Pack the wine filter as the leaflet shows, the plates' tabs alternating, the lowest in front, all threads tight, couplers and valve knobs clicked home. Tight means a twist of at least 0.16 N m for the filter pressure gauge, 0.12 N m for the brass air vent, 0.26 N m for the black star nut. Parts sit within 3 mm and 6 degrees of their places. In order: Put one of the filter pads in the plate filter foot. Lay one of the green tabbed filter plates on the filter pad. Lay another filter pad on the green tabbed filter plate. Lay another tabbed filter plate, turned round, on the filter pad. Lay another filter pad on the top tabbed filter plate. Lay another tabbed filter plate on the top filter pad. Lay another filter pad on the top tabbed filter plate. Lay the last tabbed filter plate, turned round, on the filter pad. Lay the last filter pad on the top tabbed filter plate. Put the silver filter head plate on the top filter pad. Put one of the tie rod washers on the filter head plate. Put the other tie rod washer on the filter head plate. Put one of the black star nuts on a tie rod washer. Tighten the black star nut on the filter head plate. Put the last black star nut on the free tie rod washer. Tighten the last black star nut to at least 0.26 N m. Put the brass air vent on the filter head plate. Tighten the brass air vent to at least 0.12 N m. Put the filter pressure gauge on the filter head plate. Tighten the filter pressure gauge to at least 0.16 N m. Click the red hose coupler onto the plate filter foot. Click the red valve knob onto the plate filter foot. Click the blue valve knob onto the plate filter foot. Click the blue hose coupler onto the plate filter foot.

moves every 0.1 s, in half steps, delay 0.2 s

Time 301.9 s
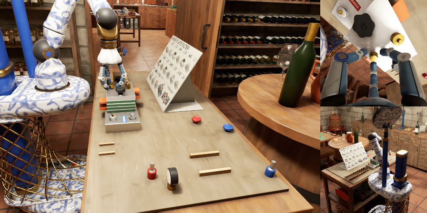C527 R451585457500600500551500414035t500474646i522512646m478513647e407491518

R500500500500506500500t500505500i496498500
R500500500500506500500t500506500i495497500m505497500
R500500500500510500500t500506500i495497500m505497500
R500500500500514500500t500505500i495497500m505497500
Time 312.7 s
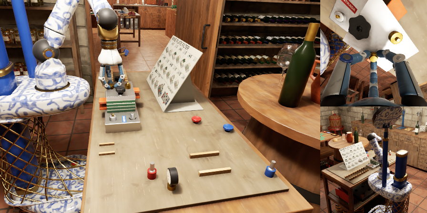C527 R452586457500600500537500407019t500483647i515508647m484510647e409493519

R498500501500614500500t500525485i468484475m530482476
R498500501501614502500t500526484i466483472m532481473
R500500500501612502500m531480474
R500498500501612502500t500524485i466485473
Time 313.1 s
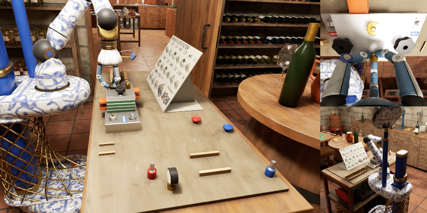C527 R452586457500600500459500409015t500485645i514505646m487510645e417500527

R498498501501614502500i466487473m530478474
R498498501501614502500
R498498501501614502500i464489473m528476474
R498498501501614502500e536554515
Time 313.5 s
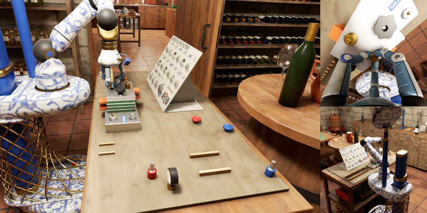C527 R452586457500600500405500467014t500486645i515502645m488511645e426510533

R498498501501606502500i464490474m528476475
R498498501501568502500
Ri463491474
hold
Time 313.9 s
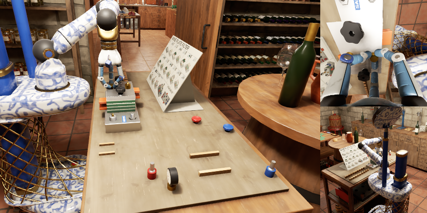C527 R452586457500600500409500543014t500486645i515503645m488511645e433521536

hold
R500500500500500500500
Ri464491474m529476474
hold
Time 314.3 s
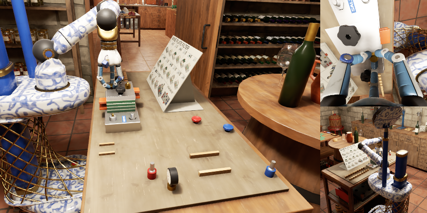C527 R452586457500600500412500547014t500486645i514504645m487510645e434522536

hold
R501498504500496500500t500515492i477493486m520485486
R501498504500492500500t500503499i496498498m505498498
R501498504500488500500t500499500i501499500m501502500
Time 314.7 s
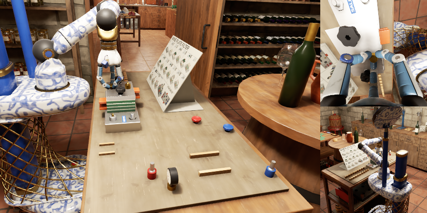C527 R451586456500600500412500547014t500486645i512506645m484508646e434522536

R501500504500480500500t500499500i502499500m500502500
R501500504500460500500t500499499i501500499
R501500502500440500500t500498499i501501499m498501499
R501500502500418500500t500494500i506505500m495503500e477466492
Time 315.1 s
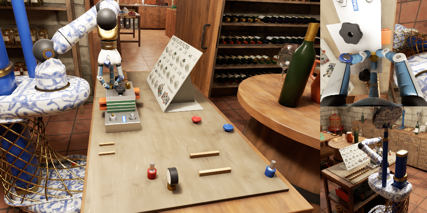C527 R452586457500600500407500537019t500483646i516506646m484510646e433521536

R500500500499402498500t500491501i507506500
R500498500499396498500t500494502m496502501
R498498501499396498500t500497501i502503501
R500498500500396500500e466456481
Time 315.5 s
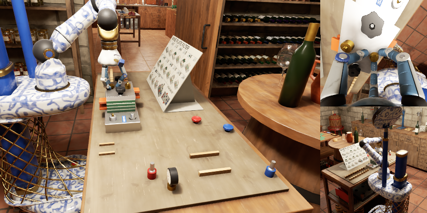C527 R452586457500600500403500477032t500476646i521511646m480513646e428514534

R500500500500396500500m499500500
R500500500499398498500
R500500500500398497500
R500498500499396498500
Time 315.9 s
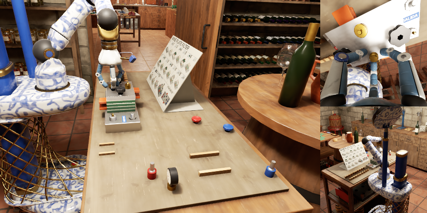C527 R452586457500600500444500417035t500475646i523513647m479513646e421504530

R499498498499396498500
R498498501500396500500
R500498500500404500500
R502500499500438500500
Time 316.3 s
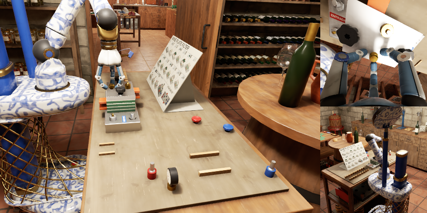C527 R451586457500600500516500401035t500475646i522513647m478513646e412496523

R500500500
hold
hold
R500500500500502500500t500502500i497499500m502499500
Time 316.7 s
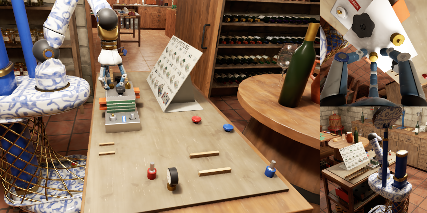C527 R452586457500600500551501414035t500475646i522513647m478513646e408492518

R500500500500504500500t500505500i495497500m504497500
R500500500500506500500
R500500500500506500500t500505500i495497500m504497500
R500498500500508500500t500505500i495497500m504498500
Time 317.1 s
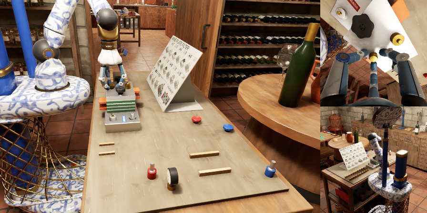C527 R452586457500600500549501413029t500478646i520511647m480512646e408492518

R500498500500514500500t500505500i495497500m504498500
R500500500500528500500t500505500i495497500m504498500
R500500500500544500500t500501500i498499499m501499500
R500500500500570500500t500511494i484492491m514491492
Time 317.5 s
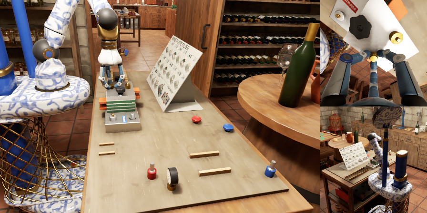C527 R452586457500600500541500409019t500483647i515508647m484510647e409492519

R500502500500592500500t500521487i472485479m526484480
R500502500501602502500t500528481i465482470m533479471
R499500498501602502500t500526483i466483472m532479472
R499498498501602502500t500525484m531479473
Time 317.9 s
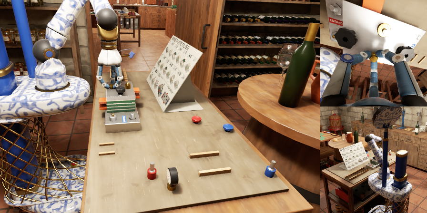C527 R452586457500600500488500401015t500485645i514506646m486510646e414497524

R500498500500604500500i466485473
R500498500500604500500i465486473m531478473
R498498501501604502500
R498498501501604502500
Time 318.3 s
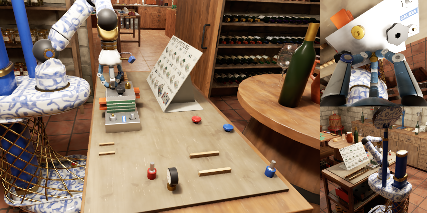C527 R452586457500600500424500435014t500486645i514505646m487510645e422506530

R498498501501604502500e536550518
R498498501501604502500
R500498503501596502500i465487473m530477473
R500498503501560502500
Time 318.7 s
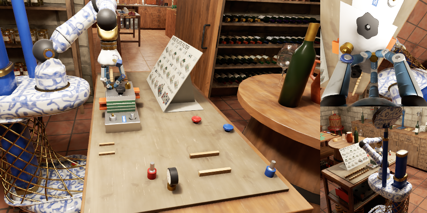C527 R452586457500600500400500505014t500486645i514505646m487510646e429515535

R501498502500524500500
hold
hold
R500500500500500500500
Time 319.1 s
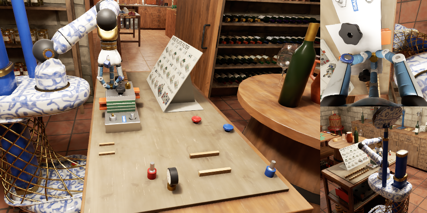C527 R451586457500600500409500541014t500486645i513506646m486509646e433521536

Ri464487473
hold
hold
R502498503500496500500t500521487i470488478m528481478
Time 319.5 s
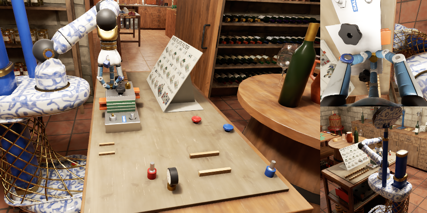C527 R451586456500600500409500542014t500486645i513507645m485509646e433521536

R501498504501492502500t500509496i487494493m514492493
R501498504501486502500t500499500i501499500m501501500
R501498504500478500500t500499500i502500500m500501500
R501500504499460498500t500499500m499501500
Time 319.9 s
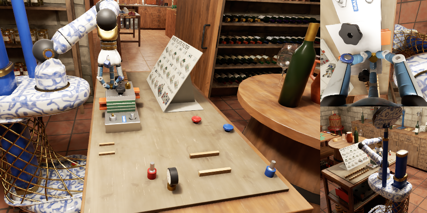C527 R451586456500600500408500539016t500485646i512508646m484508646e433521536

R501500502500440500500t500499499i501501499m499501499
R500500500500418500500t500497499i503502499m497502499e477464489
R500500500502402499500t500493500i507503500m495503500
R498500501499396498500t500493501i507504501
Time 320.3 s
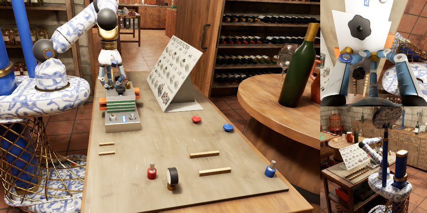C527 R452586457500600500400500507021t500482646i516509646m483509646e431517535

R500498500499396498500i505502501m497502501
R501498502499398498500i502501501
R500498500499396498500e465460476
R498500501499396498500
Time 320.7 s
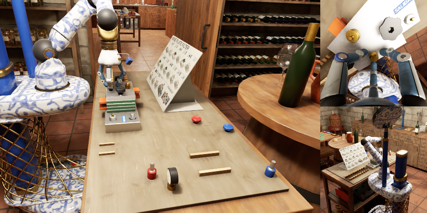C527 R452586457500600500422500438034t500475646i522513646m479512646e424507532

R500500500500396500500
R500498500500398500500
R499498498499398498500
R500498500499396498500
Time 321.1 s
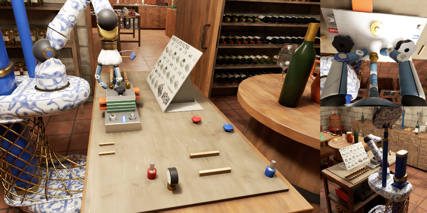C527 R452586457500600500486500401034t500475646i523513647m478512646e416499526

R500498500499404498500
R502498499500438500500
R500500500
hold
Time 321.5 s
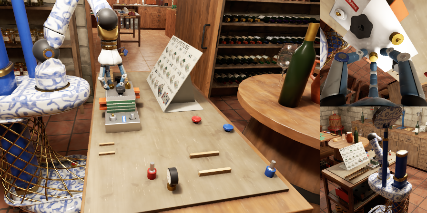C527 R452586457500600500553500415034t500475646i523513647m478512646e408492518

hold
R498500501500502500500t500502500i497498499m502499500
R500500500500504500500t500504500i495497499m504498500
R500500500500506500500
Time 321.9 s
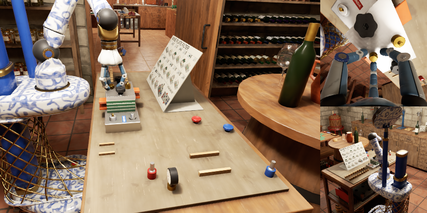C527 R452586457500600500556500417034t500475646i523513647m478512646e408491517

R500498500500506500500t500504500i496498500m504498500
R500498500500508500500t500504500i496498500m504498500
R500500500500514500500t500504500m504498500
R500500500500528500500t500504500i496498500m504498500
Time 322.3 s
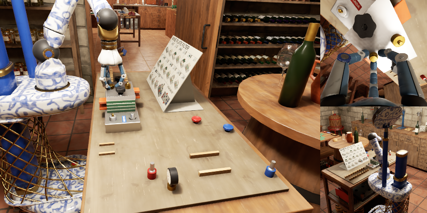C527 R452586457500600500553500415024t500480646i518510646m483510646e408492518

R500500500500544500500t500499500i496498500m500499500
R500500500500570500500t500501500i499500500m501499499
R500502500501594502500t500511495i486493492m515490491
R500502500501606502500t500521489i475487483m526484482
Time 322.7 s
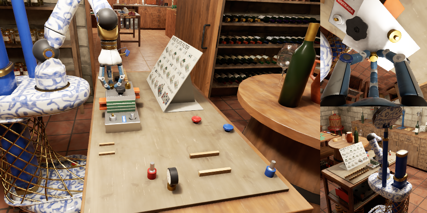C527 R452586457500600500530500405020t500482647i515508647m484510647e410493520

R500500500501606502500t500527483i466482472m534479472
R498500501500606500500
R500500500500606500500
R500498500501606502500m530478474
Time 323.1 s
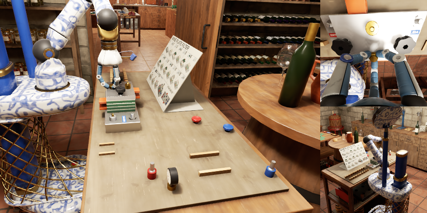C527 R452586457500600501457500410015t500485645i514507646m488510646e418501527

R500498500501606502500m529477474
R500500500501608502500
R500500500501608502500
R500498500501606502500
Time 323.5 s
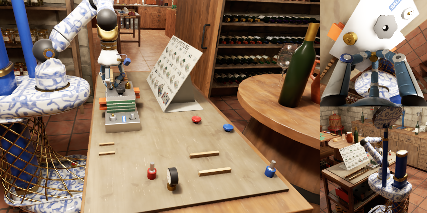C527 R451586457500600500406500465015t500485645i514506646m489511645e426510533

R501498502500600503500e530548513
R501500502500564500500
R500500500500524500500m528476474
hold
